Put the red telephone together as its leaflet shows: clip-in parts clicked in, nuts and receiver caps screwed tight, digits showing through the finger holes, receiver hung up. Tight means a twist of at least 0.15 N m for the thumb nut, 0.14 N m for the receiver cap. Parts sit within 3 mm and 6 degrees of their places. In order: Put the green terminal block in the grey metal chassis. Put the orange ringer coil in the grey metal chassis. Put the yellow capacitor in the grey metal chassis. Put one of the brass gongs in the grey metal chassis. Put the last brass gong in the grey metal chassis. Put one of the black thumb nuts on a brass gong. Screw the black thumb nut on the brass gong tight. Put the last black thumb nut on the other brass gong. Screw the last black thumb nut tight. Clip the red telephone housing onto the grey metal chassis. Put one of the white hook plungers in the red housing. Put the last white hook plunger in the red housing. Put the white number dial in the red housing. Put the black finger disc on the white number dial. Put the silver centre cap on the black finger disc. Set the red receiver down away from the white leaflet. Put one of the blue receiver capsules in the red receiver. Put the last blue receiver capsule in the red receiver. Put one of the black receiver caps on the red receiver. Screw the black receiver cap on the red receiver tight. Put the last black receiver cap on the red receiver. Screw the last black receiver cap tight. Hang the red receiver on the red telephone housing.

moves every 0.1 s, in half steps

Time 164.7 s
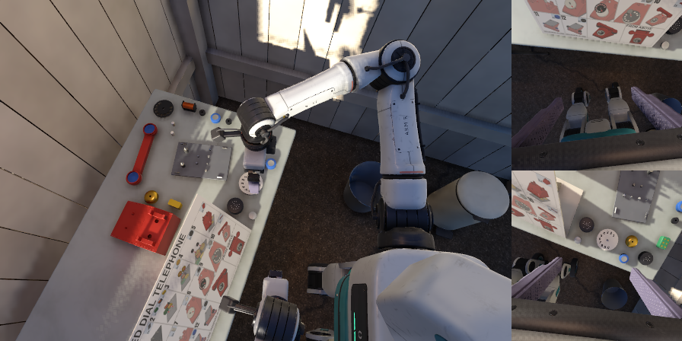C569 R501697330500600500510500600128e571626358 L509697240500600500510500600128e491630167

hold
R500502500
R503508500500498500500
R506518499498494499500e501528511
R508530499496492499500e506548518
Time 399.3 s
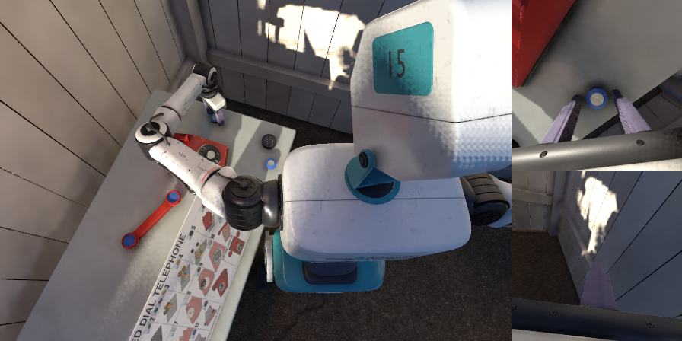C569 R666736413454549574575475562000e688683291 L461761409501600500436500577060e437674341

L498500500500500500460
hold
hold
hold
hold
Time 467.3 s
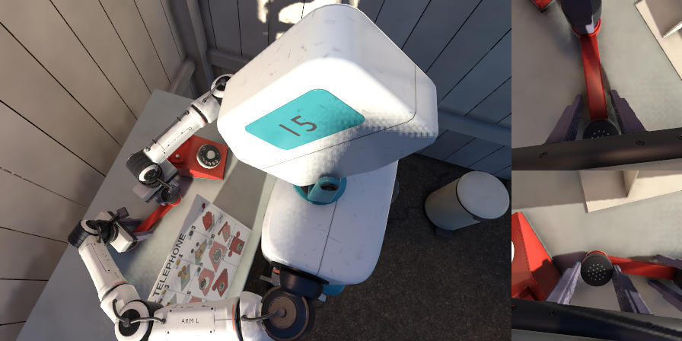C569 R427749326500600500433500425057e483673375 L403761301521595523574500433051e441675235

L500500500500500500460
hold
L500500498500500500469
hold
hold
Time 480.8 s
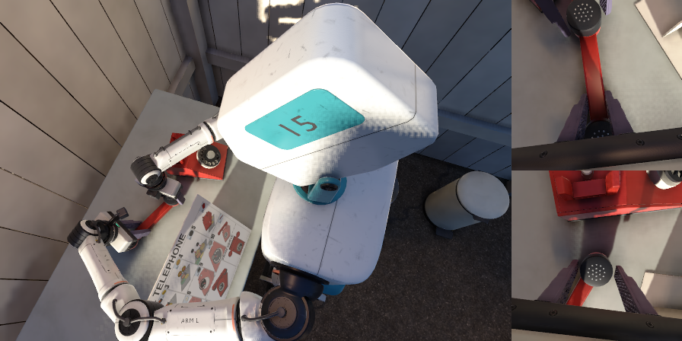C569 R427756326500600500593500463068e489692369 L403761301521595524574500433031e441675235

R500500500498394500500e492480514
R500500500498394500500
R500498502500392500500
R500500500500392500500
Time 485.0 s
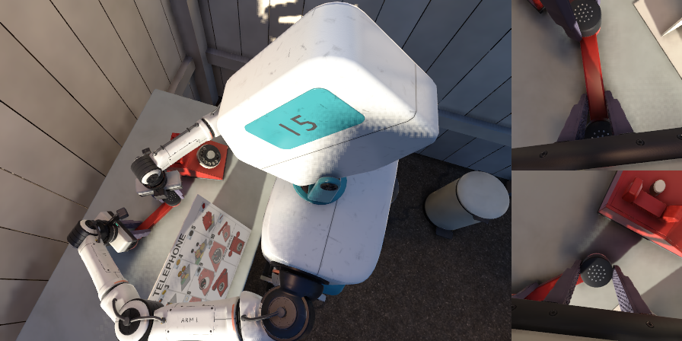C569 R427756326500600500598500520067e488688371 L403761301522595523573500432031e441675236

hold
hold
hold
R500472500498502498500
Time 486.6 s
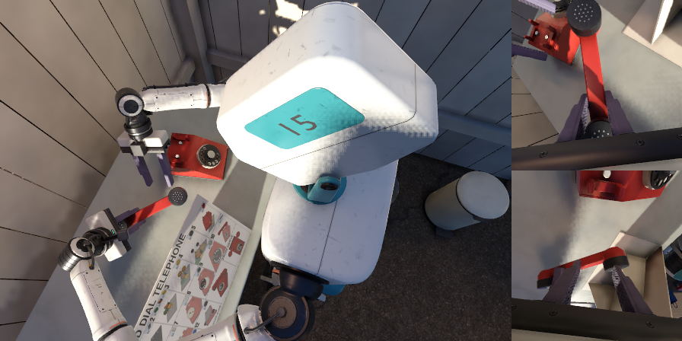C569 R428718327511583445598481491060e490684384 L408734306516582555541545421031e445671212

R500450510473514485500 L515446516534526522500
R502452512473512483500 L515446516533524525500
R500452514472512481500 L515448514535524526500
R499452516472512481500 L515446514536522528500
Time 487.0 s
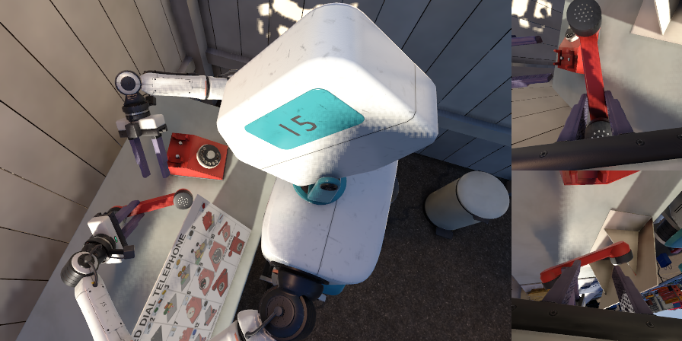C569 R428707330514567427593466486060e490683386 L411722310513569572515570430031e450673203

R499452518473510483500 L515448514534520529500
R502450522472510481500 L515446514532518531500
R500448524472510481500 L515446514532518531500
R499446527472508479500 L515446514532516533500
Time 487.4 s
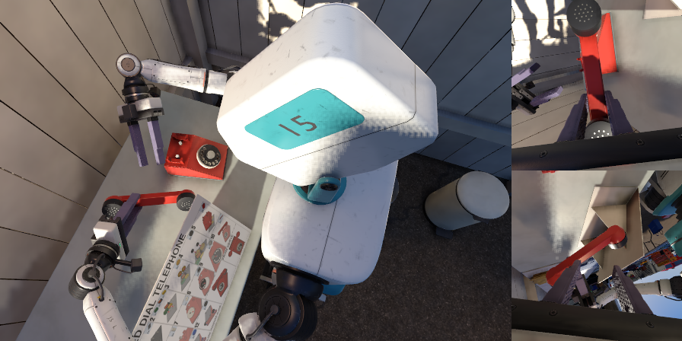C569 R428696334516548414586450488060e490681387 L415711313510552585487585449031e455676197

R498444525474506478500 L515446514532514533500
R502436520474506478500 L517444513532514533500
R506436509474506480500 L518442511533512535500
R509460482481504487500e508514509 L518440511533508537500
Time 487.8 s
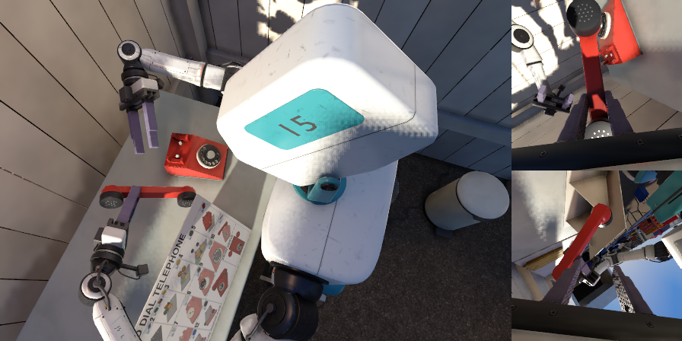C569 R428682339518526405576435496060e489677387 L418699315507532594460588473031e460680193

R510490455490502492500e513530504 L519436513531506537500
R508502464 L519432513531506537500
L521430513531504535500
L521434513526502532500
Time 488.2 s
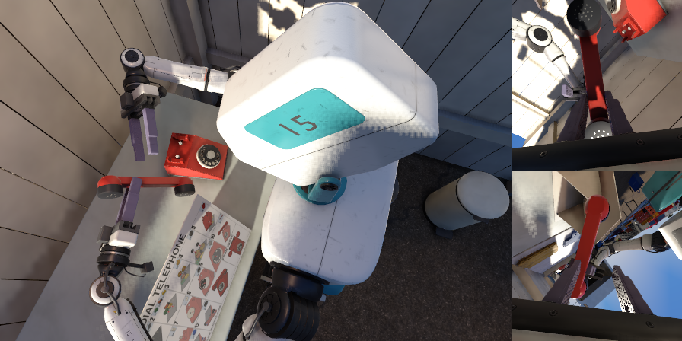C569 R429681332518521404573432498060e491681387 L422684318504511599436576494031e464685192

L518444511521502525500
L509466506513500514500
L504488501
hold
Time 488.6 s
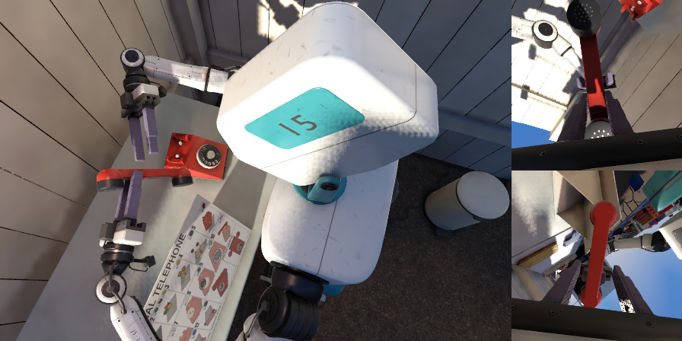C569 R429681332518521404573432498060e490681387 L425676320503502600426568501031e466688192

hold
R505508473
R509514448
R509512450
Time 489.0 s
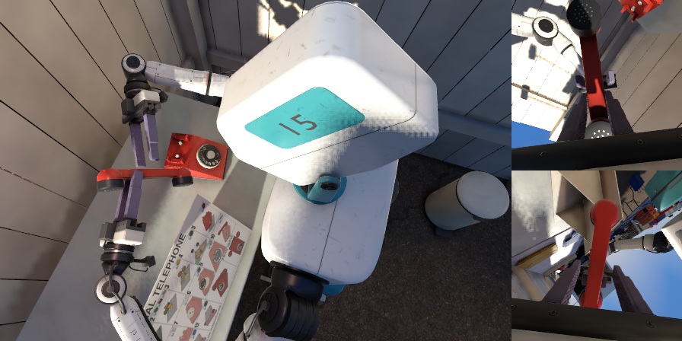C569 R430683327518522404574432498060e491685386 L425676319504502600427568501031e466688192

R506506466
R504504477
R505504481
hold
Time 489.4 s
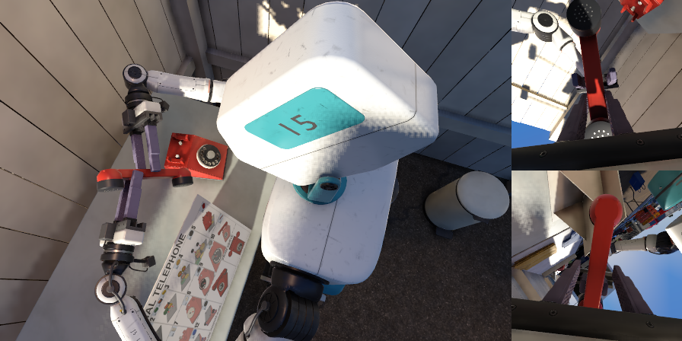C569 R431684321518522404573432498060e492688384 L425676319504502600427568501031e466688192

hold
R500500500
R500500500500498500460
R500500500500498500460
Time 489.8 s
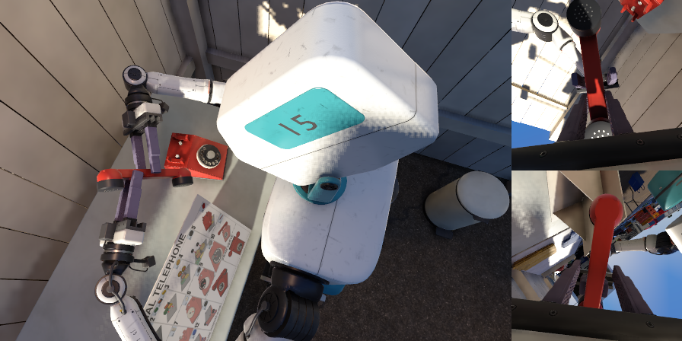C569 R431684320518521404573432499060e492688384 L425676319504502600427568501031e466688192

R500500500500500500460
hold
hold
R500500500500500500460
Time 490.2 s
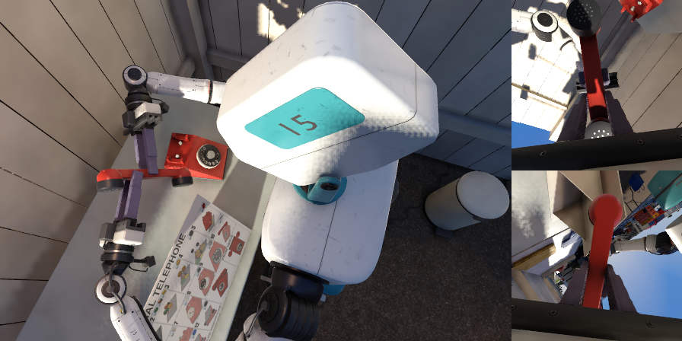C569 R431684320518521404573432499031e492688384 L424676319503502600427568501031e466688192

hold
hold
hold
L500498500
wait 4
L500498500500500500525
hold
R500500500
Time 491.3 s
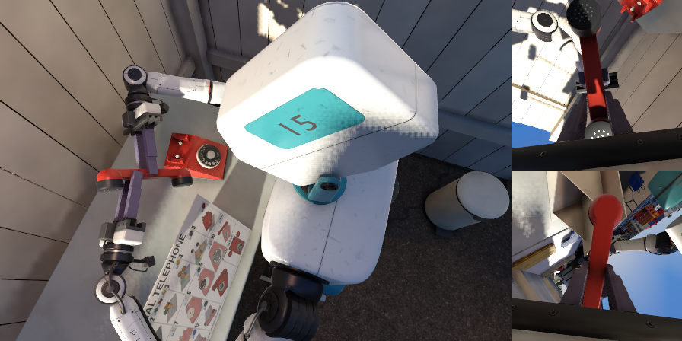C569 R431684320518521404574432499031e492688384 L424676319503503600427568501032e466688192

hold
hold
hold
L501502492
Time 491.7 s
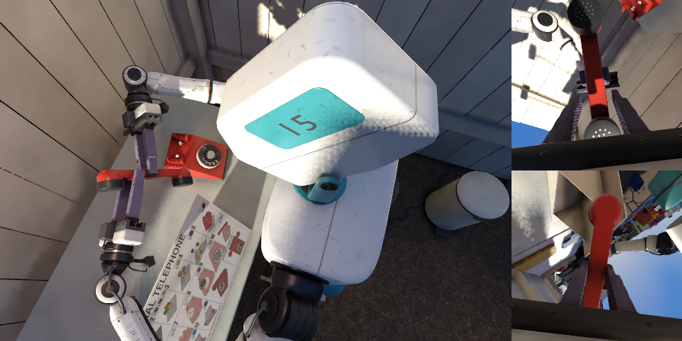C569 R431684320518522404573432498031e492688384 L424676319504502600427568501056e466688192

L500502476
L498500456
L500500441
L500500441
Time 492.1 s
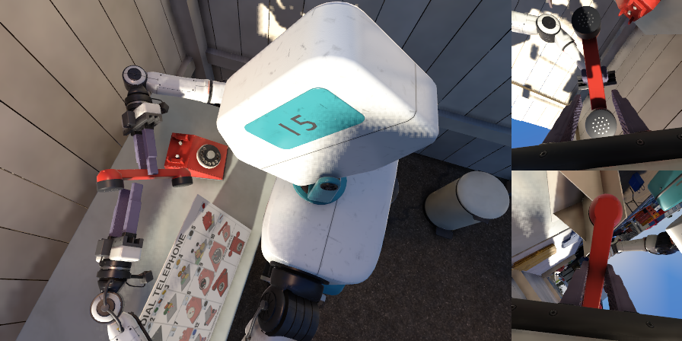C569 R431684320518522404573432499031e492688384 L424676309503502600427568501056e470686187

L499498451
L498498468
hold
L500500498
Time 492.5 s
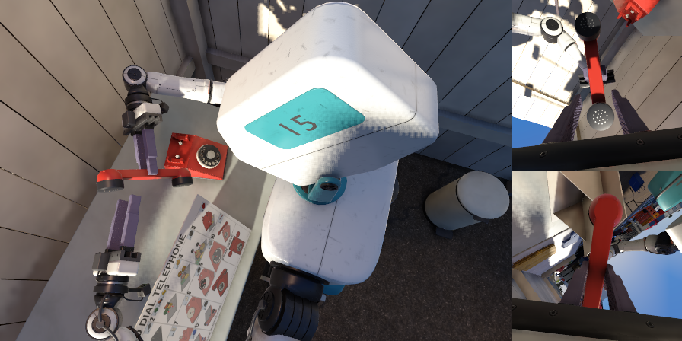C569 R431684320518522404573432499031e492688384 L424676303503503600427568501056e474684183

hold
hold
R501512516509500505500 L490488479
R502524532518498509500 L480472457
R503532540525496514500 L476452447
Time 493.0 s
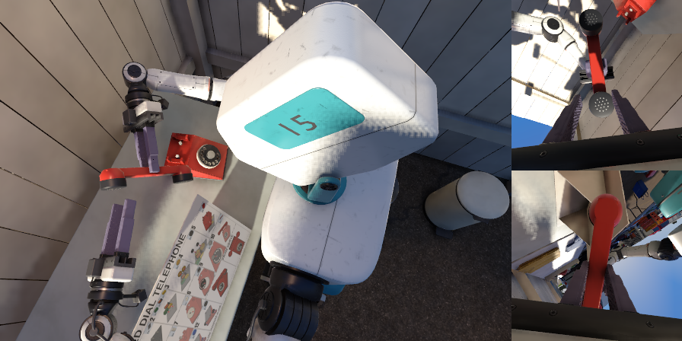C569 R431687324518529406576435494031e492686386 L422673299503502600427568501056e475682181

R503536542529496517500 L480436455
R504534544531496517500e507474537 L497428492
R503534542531494517500e507470537 L516430534e477480508
R503530542531494517500 L524446553e474488515
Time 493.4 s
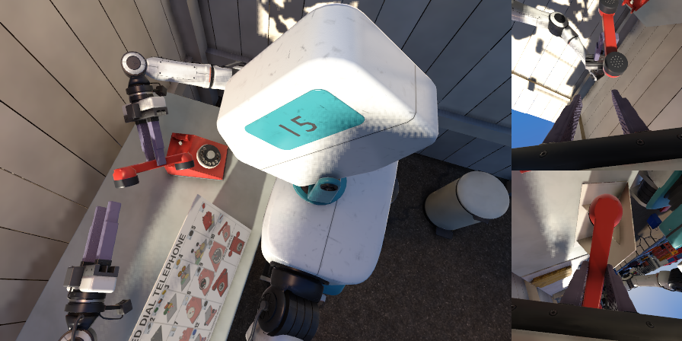C569 R432694332516550415583446484031e493681393 L420660295503503600427568501056e472676180

R501530540533494516500 L523464547502500500500e478498516
R500530536533492514500 L515482528e488502510
R500528536533492514500e504472524 Le495498505
R503528538531492515500e505472526
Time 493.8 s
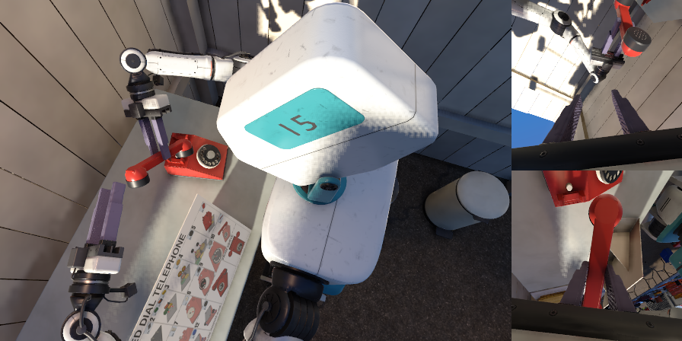C569 R432702341513574434590464477031e494676397 L424654303504502600427568501056e469675182

R503526538531490513500e505478517
R501528538533490512500
R501528538533490512500
R501528538533490512500
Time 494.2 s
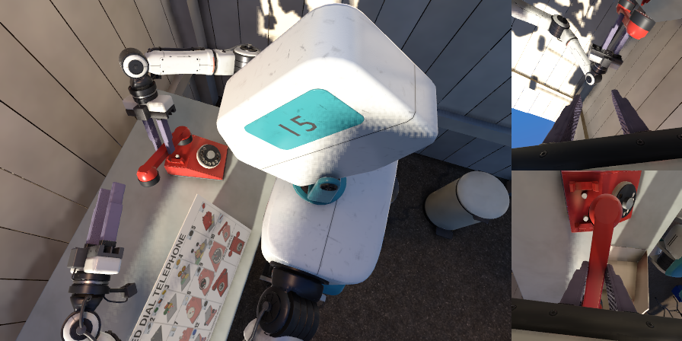C569 R433708350509589455595479477031e495672400 L424654303504502600427568502056e469675182

R501528540532490510500
R501530540534488510500e502476512
R501532540534488508500e504474513
R501534540532488509500
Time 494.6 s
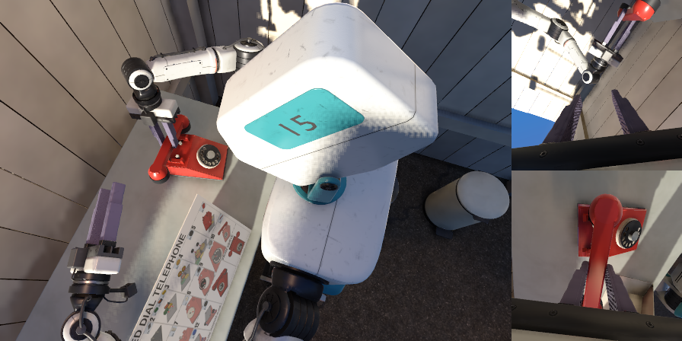C569 R433715359504598480598492482031e496668403 L424654303504502600427568502056e469675182

R501540538532490509500
R501544528525492506500
R501544516515494503500
R499528506506496501500
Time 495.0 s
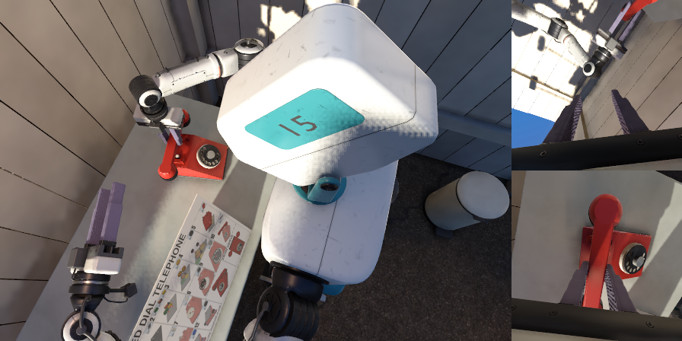C569 R433725365500600499599500487031e497670403 L424654303504502600427568501056e469675182

R500512502
hold
hold
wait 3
R500496500
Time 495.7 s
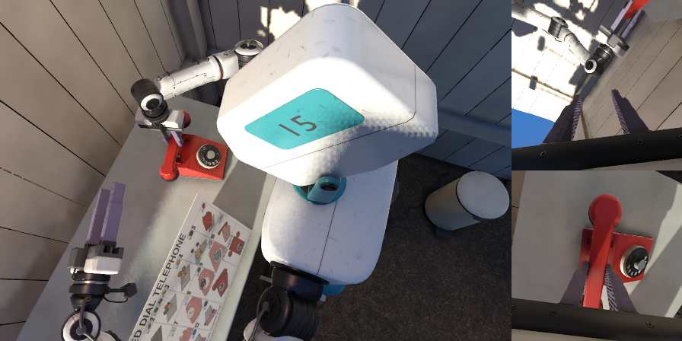C569 R433727365500600500599500488031e497671403 L424654303504502600427568501056e469675182

hold
hold
R502498500502500500500
hold
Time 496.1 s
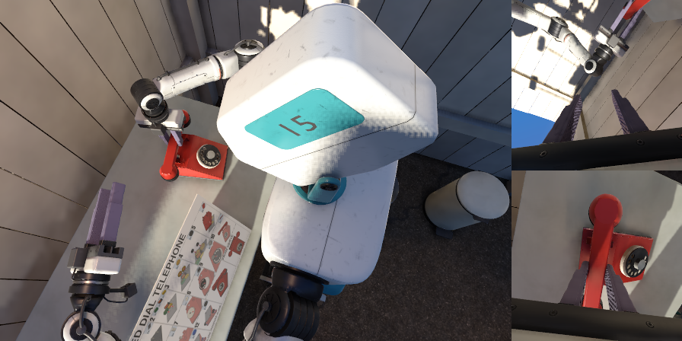C569 R433726366500600500599500488031e497671403 L424654303504502600427568501056e469675182

hold
R500506500
R500512502
R500518502
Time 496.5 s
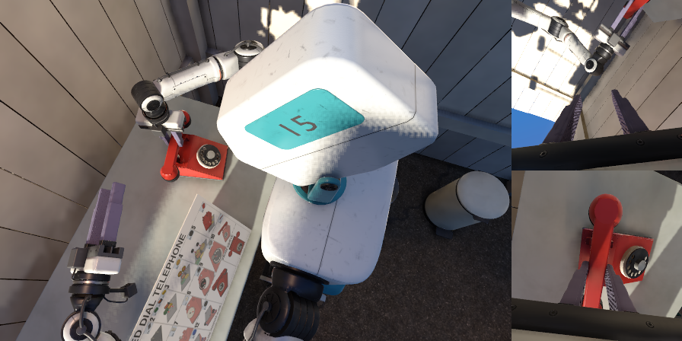C569 R433728366500600501599500488031e497671403 L424654303504502600427568501056e469675182

R500520500500500502500
R500522500
R500520500
R500518500
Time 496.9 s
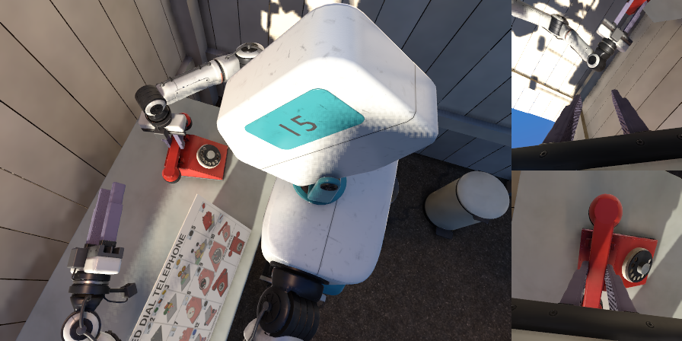C569 R433733366500600501599501488031e498674403 L424654303504502600427568501056e469675182

R500518498
R500516498
R500514500
R502510500
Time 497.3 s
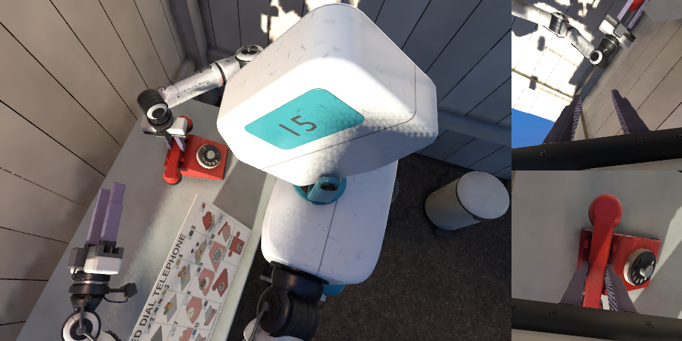C569 R433736366500600501599500488031e498676403 L424654303504502600427568501056e469675182

R502508500
hold
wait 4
R500502502
hold
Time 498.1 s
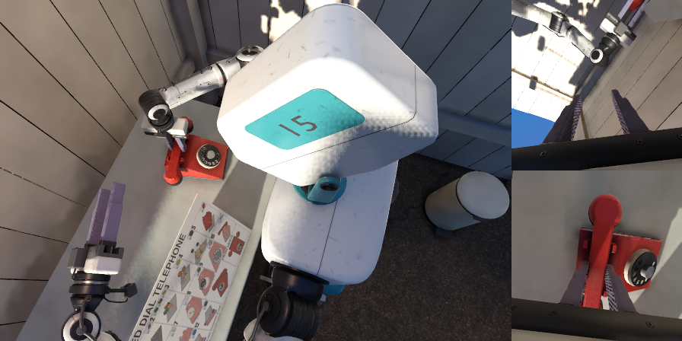C569 R433737366500600500599500488031e498676403 L424654303504502600427568501056e469675182

hold
R500502500502500500514
hold
hold
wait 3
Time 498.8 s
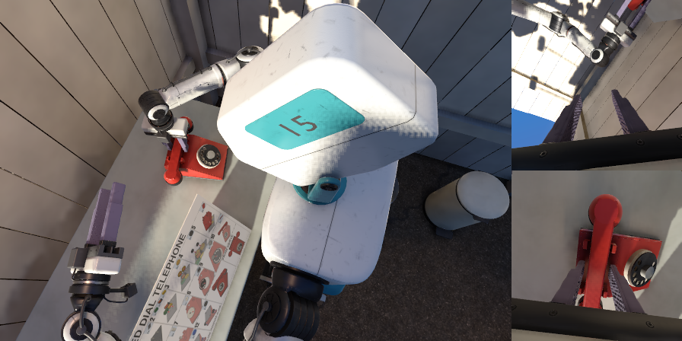C569 R433738366500600501599500488045e498676403 L424654303504502600427568501056e469675182

hold
R500500500500500500500
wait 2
R500472500
R500444500e495468507
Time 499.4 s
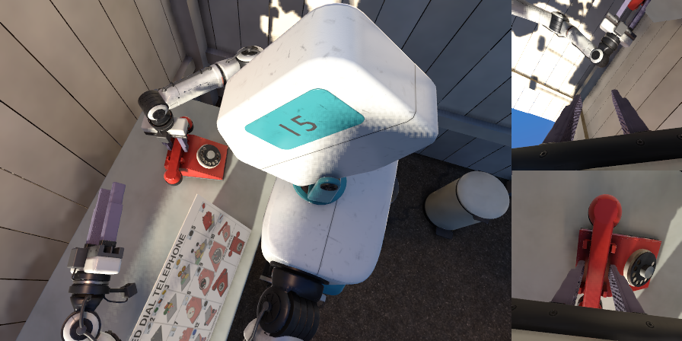C569 R433736366500600501599500488045e498675403 L424654303504502600427568501056e469675182

R500420500
R500410500
R500404500e488446500
R500404500e491424504
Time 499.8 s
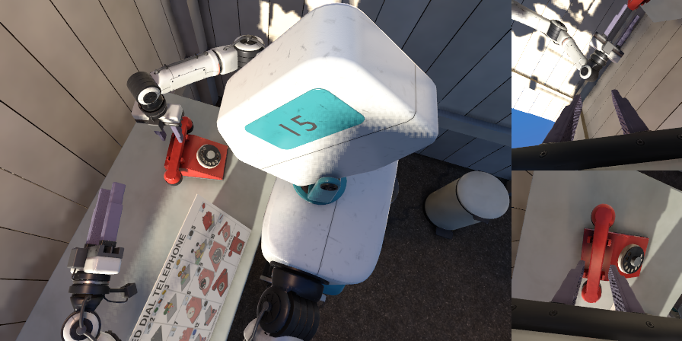C569 R433717366500600501599501488045e496665404 L424654303504502600427568501056e469675182

R500404500e495412505
R500406500e498412498
R500418500e501420496
R502434500e501444494
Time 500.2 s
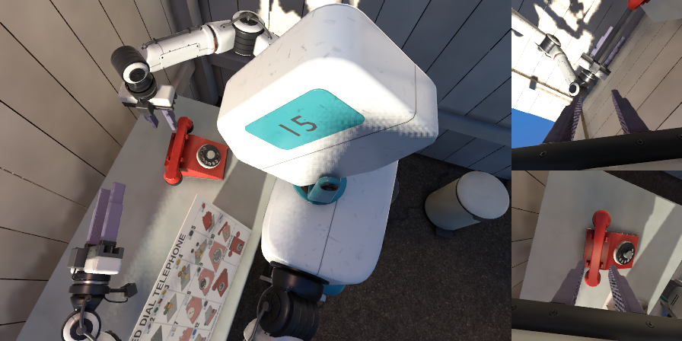C569 R433697366500600501599500488045e496646404 L424654303504502600427568502056e469675182

R500464500e501470496
R500490500
hold
hold
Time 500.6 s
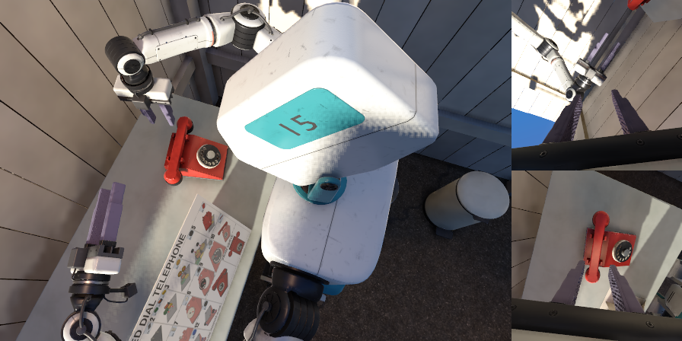C569 R433692366500600501599500488045e496643403 L424654303504502600427568502056e469675182

hold
hold
hold
hold
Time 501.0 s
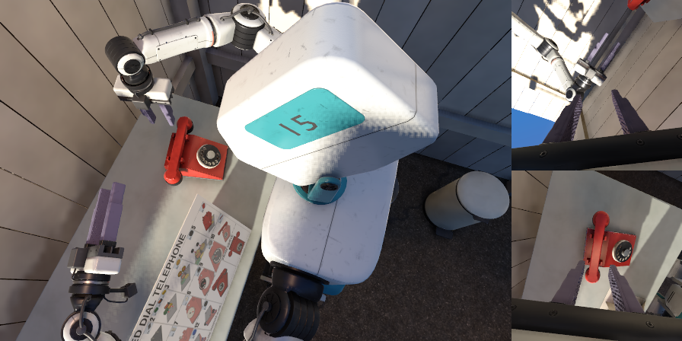C569 R433692366500600501599500488045e496643403 L424654303504502600427568501056e469675182

hold
hold
hold
hold
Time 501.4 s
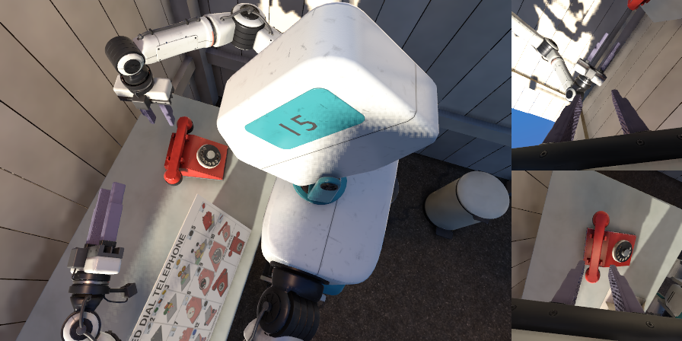C569 R433692366500600501599500488045e496643403 L424654303504502600427568501056e469675182

done
